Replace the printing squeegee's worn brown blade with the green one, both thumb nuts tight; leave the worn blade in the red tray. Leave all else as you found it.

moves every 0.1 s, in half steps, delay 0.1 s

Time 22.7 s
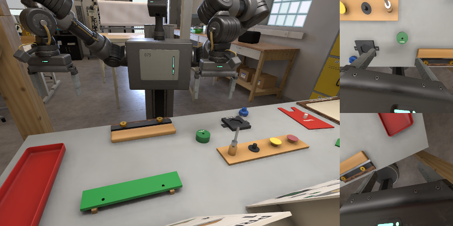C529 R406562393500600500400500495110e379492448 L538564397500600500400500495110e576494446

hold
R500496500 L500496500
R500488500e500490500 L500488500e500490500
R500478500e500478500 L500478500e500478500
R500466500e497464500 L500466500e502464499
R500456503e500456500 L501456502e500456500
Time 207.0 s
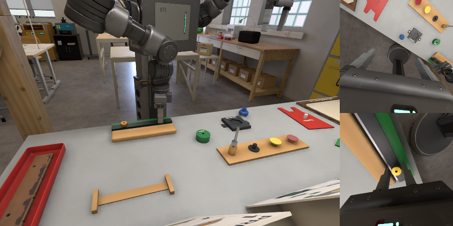C529 R491598413500600500486500599034e448497384 L601511445500600500418500443110e606440507

R500500500500378500500
R500500500500378500500
R500498500500376500500e503490500
R498500501500402500500
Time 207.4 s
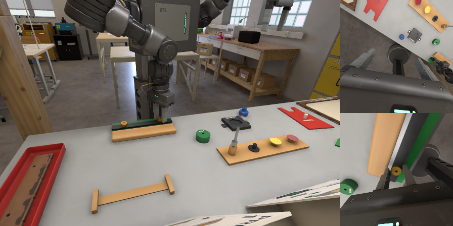C529 R491598413500600499417500556034e448496384 L601511445500600500418500443110e606441507

R500500500500446500500
hold
hold
R500500500500500500466
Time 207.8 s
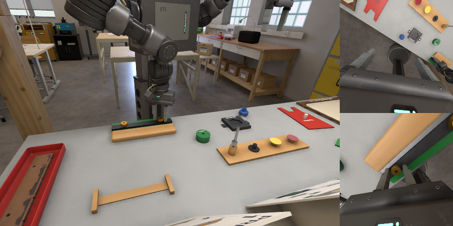C529 R491598413500600500403500525034e449495384 L601511445500600500418500443110e607440507

hold
hold
hold
hold
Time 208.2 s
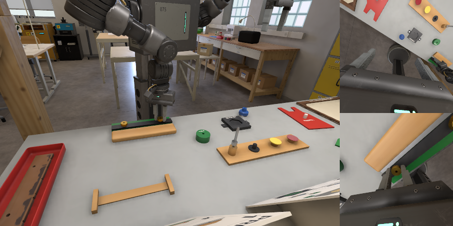C529 R491598413500600500403500525025e449495384 L601511445500600500418500443110e607440507

hold
R500500500500526500500
R500500500500570500500
R500500500500606500500
R500500500500620500500e497502500 Le498500501
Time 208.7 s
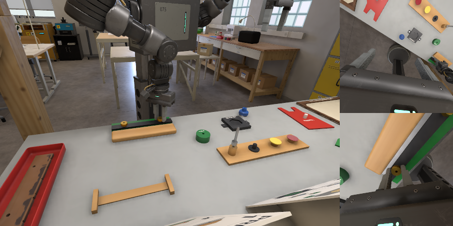C529 R491598413500600500414500551025e449496384 L601511445500600500418500443110e607440507

R500500500500624500500
R500500500500624500500
R500500500500622500500e497504500 Le499500498
R500500500500622500500
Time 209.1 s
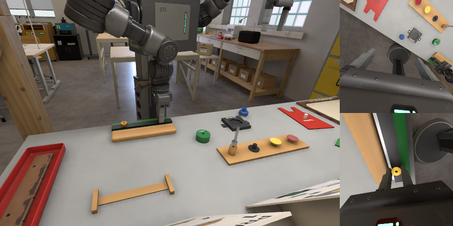C529 R491598413500600500481500598025e448497384 L601511445500600500418500443110e606440507

R500500500500622500500
R500500500500624500500
R500500500500624500500e499504498
R500500500500624500500 Le504506499
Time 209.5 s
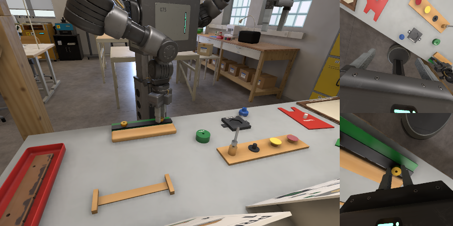C529 R491598413500600500559500581025e447498384 L601511445500600500418500443110e606440507

R500500500500624500500
R500500500500624500500
R500500500500624500500e499502498
R498500501500622500500
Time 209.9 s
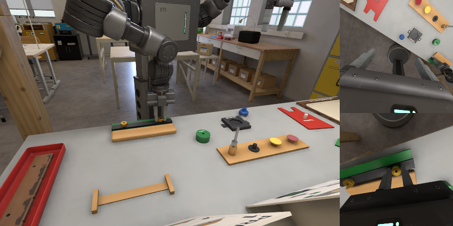C529 R491598413500600501600500509025e446499384 L601511445500600500418500443110e607441507

R498500501500622500500
R498500501500622500500
R500500500500624500500e501504502
R500500500500622500500
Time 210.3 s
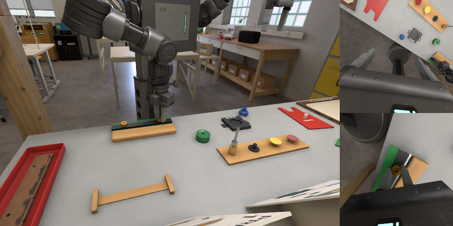C529 R491598413500600500574500433025e445500384 L601511445500600500418500443110e607441507

R500500500500624500500
R500500500500624500500
R500500500500622500500e501504502
R498500501500624500500
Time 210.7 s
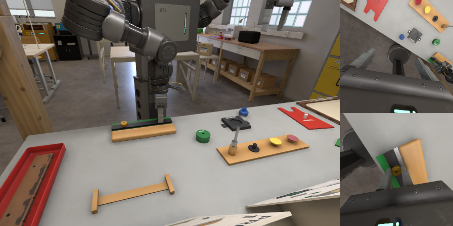C529 R491598413500600500500500400025e445502384 L601511445500600500418500443110e606441507

R498500501500598500500
R498500501500554500500
hold
hold
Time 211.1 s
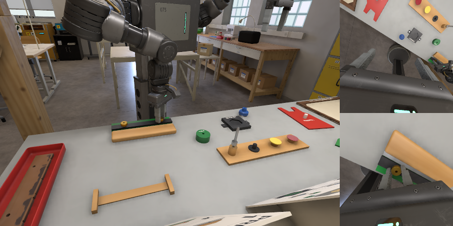C529 R491598413501600500447500415025e444502384 L601511445500600500418500443110e607441507

hold
R500500500500500500515
R500500500500500500509
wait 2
R501500502500474500500
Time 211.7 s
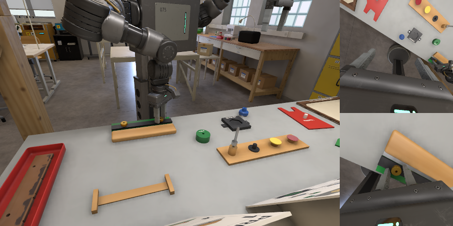C529 R491598413501600500447500415034e444502384 L601511445500600500418500443110e607441507

R501500502500430500500e507494502
R500500500500394500500
R500498500500380500500
R498498501500378500500e506492500 Le501500502
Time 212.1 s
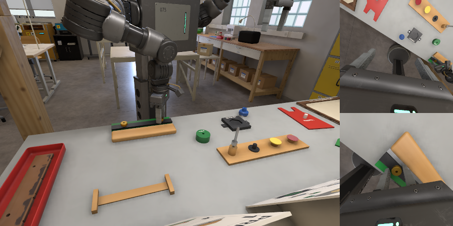C529 R491598413500600500484500401034e445502384 L601511445500600500418500443110e607441507

R500500500498376501500
R500500500498376501500
R500500500500378500500
R500500500500376500500e502492499
